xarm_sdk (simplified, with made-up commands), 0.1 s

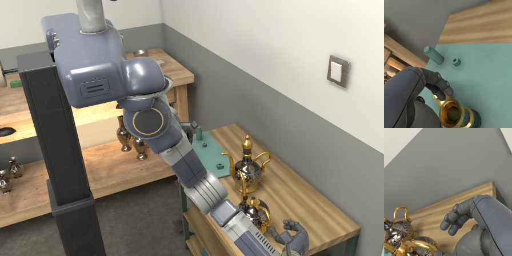R 427 -269 142, 2 97 -26, 100 -3 -1, 30, tips 15 24 125, 24 69 126, 6 69 125, -10 40 66, -22 39 60. L 383 359 91, 0 0 -100, -71 -70 0, 56, tips 15 -11 124, 24 -82 126, 6 -82 126, -10 -40 66, -22 -39 59. Base. Camera -113 -956 969, 33 81 -49, 91 -40 -6
right.set_servo_cartesian([427.4, -269.5, 142.2, -178.3, -74.9, 86.8])
right.set_gripper_position(264)
right.move_thumb(15.1, 24.2, 124.6)
right.move_index(23.6, 68.9, 125.6)
right.move_middle(6.0, 69.2, 125.3)
right.move_ring(-9.7, 40.3, 66.1)
right.move_little(-21.5, 39.1, 59.6)
left.set_servo_cartesian([382.6, 359.4, 90.9, -179.9, 0.1, -45.3])
left.set_gripper_position(492)
left.move_thumb(15.0, -11.4, 124.4)
left.move_index(24.0, -81.7, 125.6)
left.move_middle(6.4, -82.1, 125.5)
left.move_ring(-9.8, -40.0, 65.8)
left.move_little(-21.6, -38.9, 59.4)
base.move(0.0, 0.0, 0.0)

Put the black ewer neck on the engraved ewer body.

right.set_servo_cartesian([427.1, -269.4, 142.3, -178.3, -74.9, 86.8])
right.set_gripper_position(266)
right.move_thumb(14.8, 23.8, 124.5)
right.move_index(23.5, 68.8, 125.8)
right.move_middle(6.0, 69.3, 125.3)
right.move_little(-21.3, 39.1, 59.7)
left.set_servo_cartesian([382.4, 359.5, 90.9, -179.8, 0.1, -45.3])
left.set_gripper_position(472)
left.move_thumb(15.0, -13.9, 124.4)
left.move_index(24.0, -79.8, 125.7)
left.move_middle(6.4, -79.7, 125.5)
left.move_ring(-9.9, -40.0, 65.5)
left.move_little(-21.4, -38.9, 59.3)
